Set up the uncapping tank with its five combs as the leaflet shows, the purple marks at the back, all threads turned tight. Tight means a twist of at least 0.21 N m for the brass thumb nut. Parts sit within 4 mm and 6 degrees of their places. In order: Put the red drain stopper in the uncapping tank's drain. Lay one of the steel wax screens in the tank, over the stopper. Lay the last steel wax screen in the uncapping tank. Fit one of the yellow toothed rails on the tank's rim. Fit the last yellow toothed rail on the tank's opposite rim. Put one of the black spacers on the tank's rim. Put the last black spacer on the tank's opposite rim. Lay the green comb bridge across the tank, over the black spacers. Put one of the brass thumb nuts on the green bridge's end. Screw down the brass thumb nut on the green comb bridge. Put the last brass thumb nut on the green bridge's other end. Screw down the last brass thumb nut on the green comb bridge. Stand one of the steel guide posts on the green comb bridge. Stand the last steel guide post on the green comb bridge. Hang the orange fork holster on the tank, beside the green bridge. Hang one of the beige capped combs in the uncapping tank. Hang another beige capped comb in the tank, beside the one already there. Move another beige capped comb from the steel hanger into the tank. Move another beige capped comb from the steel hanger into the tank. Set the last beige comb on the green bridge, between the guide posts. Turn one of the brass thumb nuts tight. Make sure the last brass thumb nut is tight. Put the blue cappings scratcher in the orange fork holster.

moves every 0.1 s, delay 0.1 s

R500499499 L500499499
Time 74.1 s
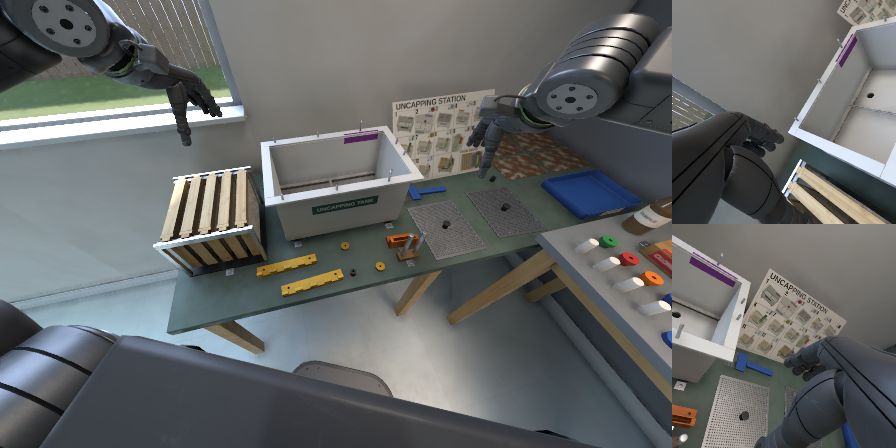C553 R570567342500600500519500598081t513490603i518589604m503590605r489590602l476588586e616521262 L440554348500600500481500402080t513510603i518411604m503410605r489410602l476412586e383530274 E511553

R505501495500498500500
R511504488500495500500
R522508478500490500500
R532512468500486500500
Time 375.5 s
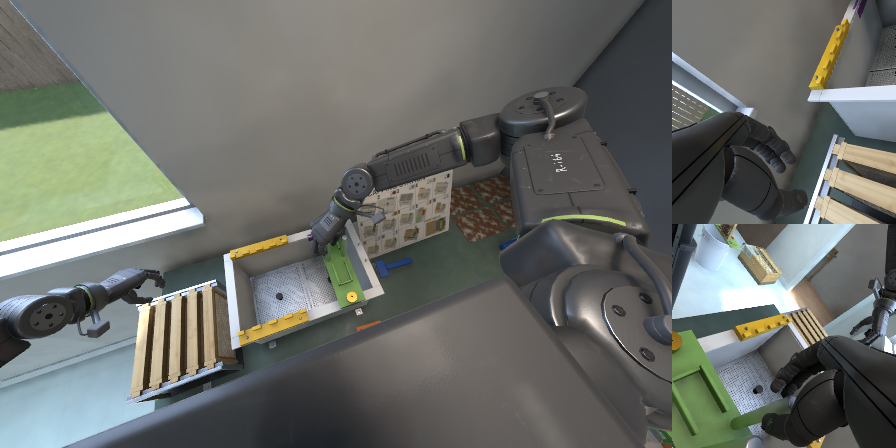C558 R497632317497600502423499436023t512520604i520555605m505556605r491535549l482533545e579553326 L387642290500600500474500404024t513479605i520442605m505442605r492466556l482467550e376559205 E481557

R502498499m500501500r500499506e498496501
R502491499l501500501 Le499498502
R502482500r500500504l501500501
R503473501500501500500l501500501
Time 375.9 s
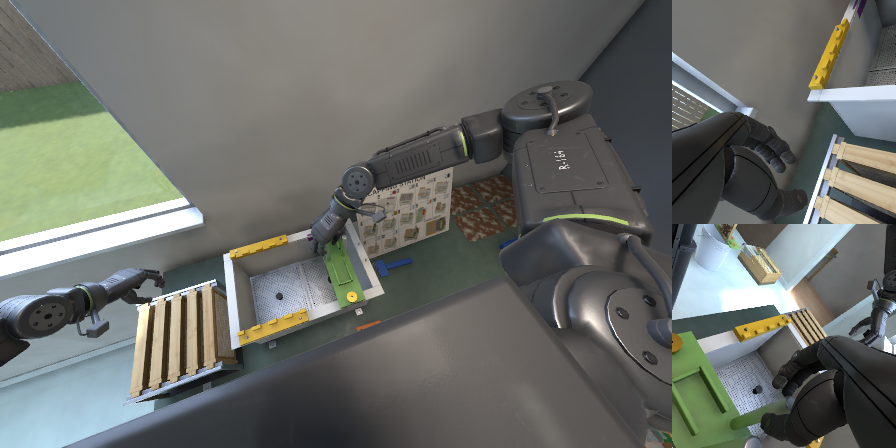C558 R497629317497600502423499436024t513521604i520557605m505557605r491534554l482533547e579550326 L387642290500600500474500404024t513479605i520442605m505442605r492466556l482467550e376558205 E481557

R508469503500504500500l500500501
R519474508500510500500l500500501
R530483515499516500500l500500501
R537490519499520500500l500500501
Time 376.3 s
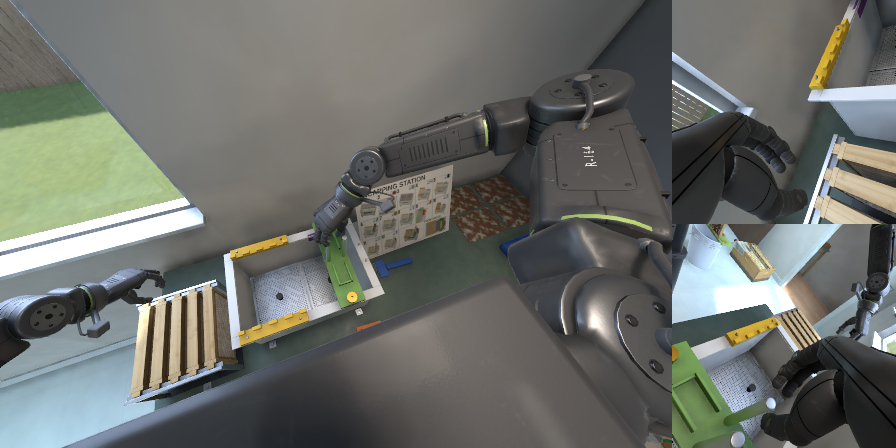C558 R502620320498600502417499444024t513521604i520557605m505557605r491534555l482533548e588546322 L387642290500600500473500404024t513479605i520442605m505442605r492466556l482467550e377558205 E481557

R539493521499521500500l500500501e539498474
R539496520500522500500
R538498520500522500500l501500501
R537501519499522499500
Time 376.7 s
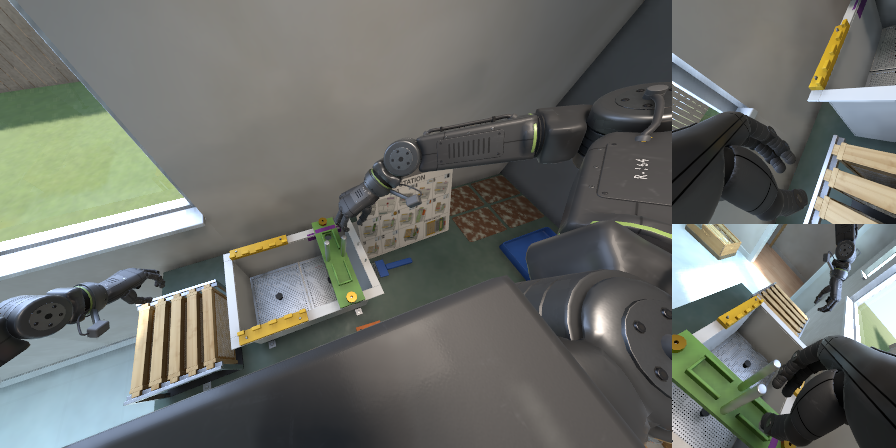C558 R516618327498600502405498469024t513521604i520557605m505557605r491534555l482533549e602546312 L387642290500600500474500404024t513479605i520442605m505442605r492466556l482467550e376558205 E481557

R536503519499521499500
R536508519500521499500
R535511518500521500500
R534516518500522500500
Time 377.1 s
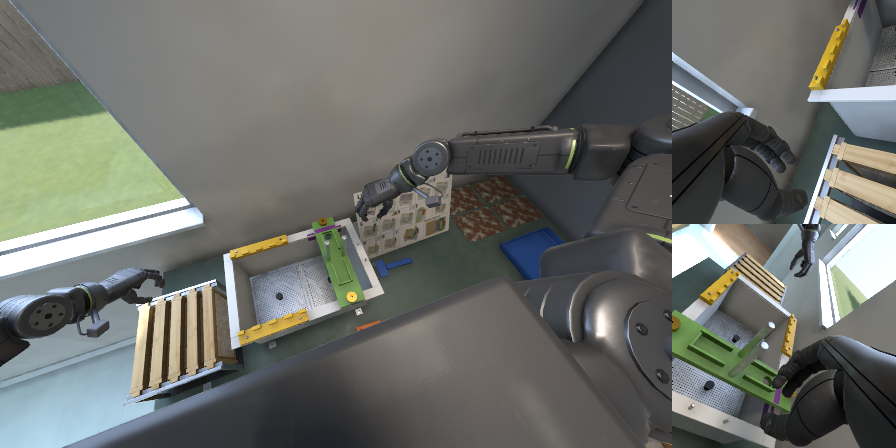C558 R528620335499600502400499495024t513521604i520557605m505557605r491534556l482533550e611548302 L387642290500600500474500404024t513479605i520442605m505442605r492466556l482467550e376558205 E481557

R533519517499522499500
R532522517500521499500
R531524516500521499500
R531526516500521500500
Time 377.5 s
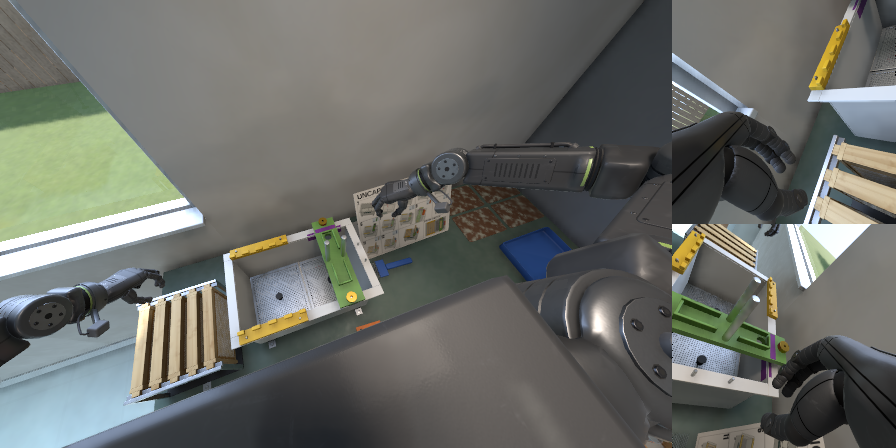C558 R540628341499600501402499522024t513521604i520557605m505557605r491534556l482533550e615551296 L387642290500600500474500404024t513479605i520442605m505442605r492466556l482467550e376558205 E481557

R531526516500522500500
R531526516500522500500
R530526515500521499500
R525522513500518499500
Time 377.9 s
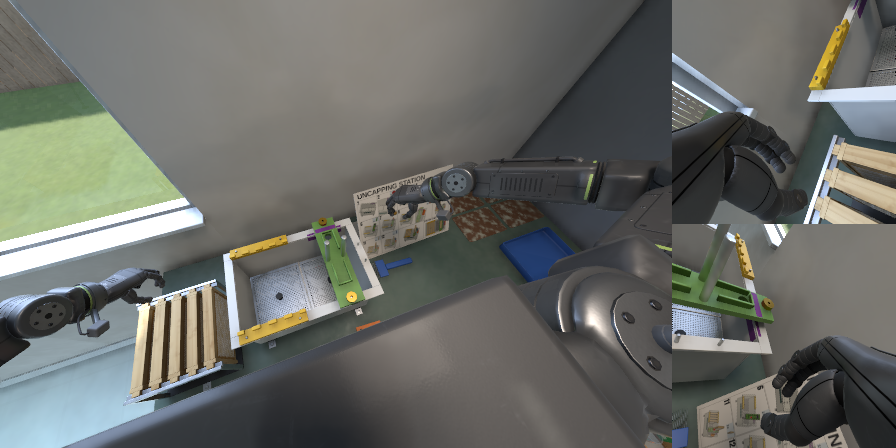C558 R551638347500600500412500547024t513521604i520557605m505557605r491534556l482533550e616553294 L387642290500600500474500404024t513479605i520442605m505442605r492466556l482467550e376558205 E481557

R519516510500513500500
R511509506500508500500
R505504502
hold
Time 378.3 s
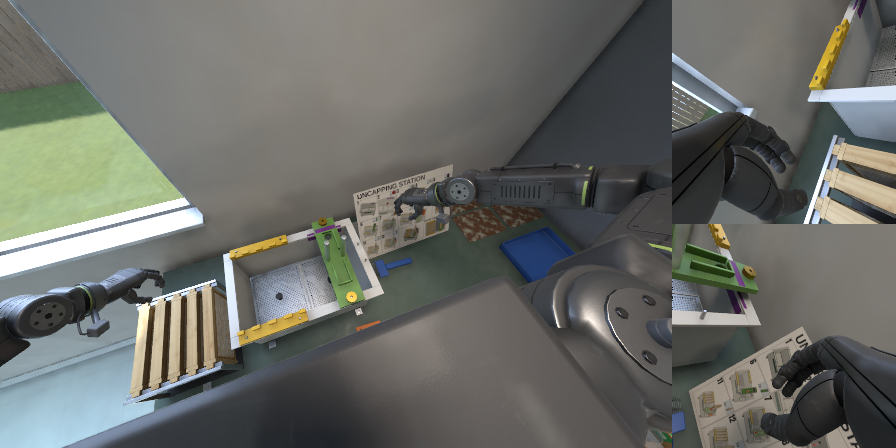C558 R556642350500600500418500558024t513521604i520557605m505557605r491534556l482533550e616554295 L387642290500600500474500404024t513479605i520442605m505442605r492466556l482467550e376558205 E481557

hold
hold
R501499499 B496498500
B486492500
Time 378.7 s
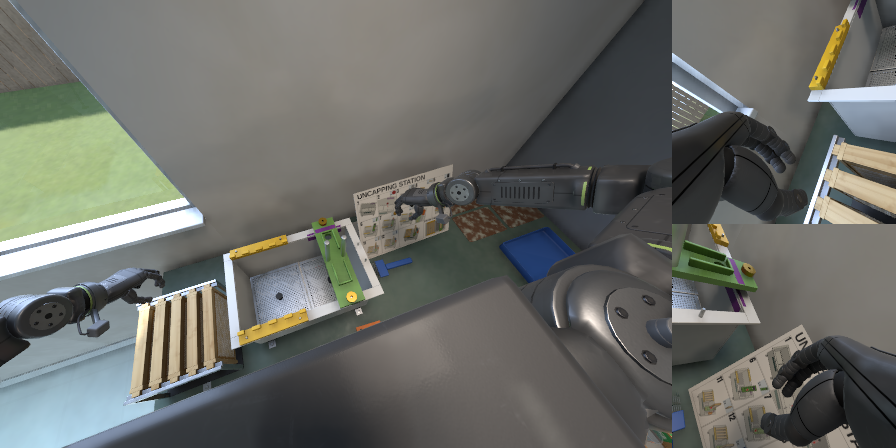C558 R556642350500600500418500558024t513521604i520557605m505557605r491534556l482533550e616554294 L387642290500600500474500404024t513479605i520442605m505442605r492466556l482467550e376558205 E481557

B473483501
B462476501
B456473501
B457474501
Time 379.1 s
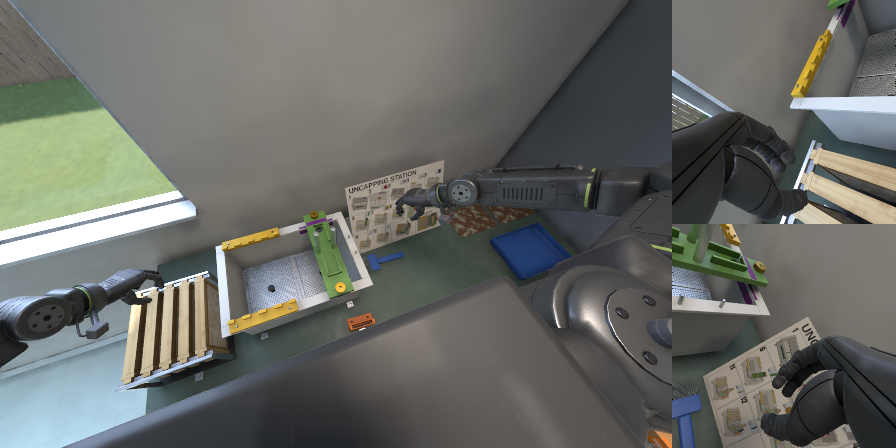C558 R557642349500600500418500558024t513521604i520557605m505557605r491534556l482533550e617554293 L388642289500600500474500404024t513479605i520442605m505442605r492466556l482467550e377558204 E481557

B465478501
B478486501
B492495500
hold
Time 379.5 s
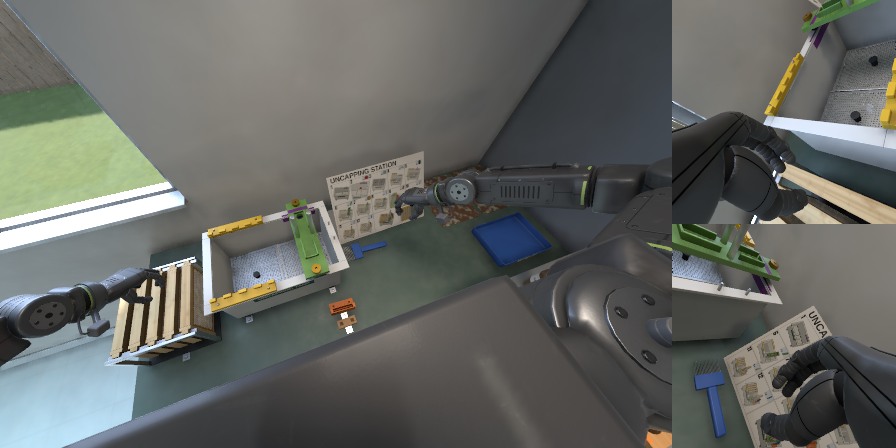C557 R554642351499600500418499558024t513521604i520557605m505557605r491534556l482533550e613554297 L386641291500600501474500404024t513479605i520442605m505442605r492466556l482467550e373559207 E481557

hold
hold
hold
hold
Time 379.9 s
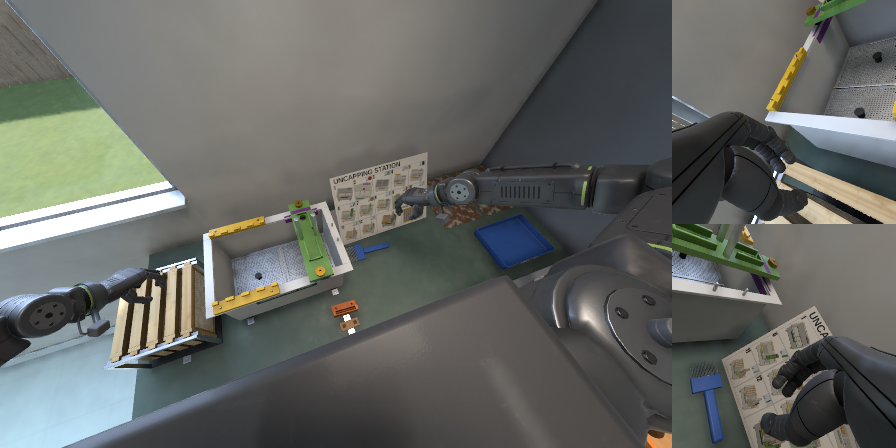C558 R556642350500600500418500558024t513521604i520557605m505557605r491534556l482533550e617554294 L387642290500600500473500404024t513479605i520442605m505442605r492466556l482467550e377558204 E481557

hold
hold
hold
hold
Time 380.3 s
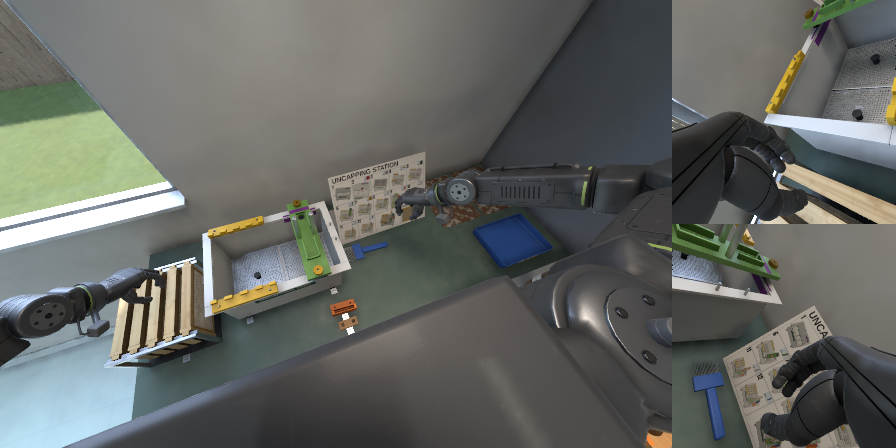C558 R556642350500600500418500558024t513521604i520557605m505557605r491534556l482533550e616554295 L387642290500600500474500404024t513479605i520442605m505442605r492466556l482467550e376559205 E481557

hold
hold
L511499498500499500500t500503500i500497501m500497500
L521500500500498500500
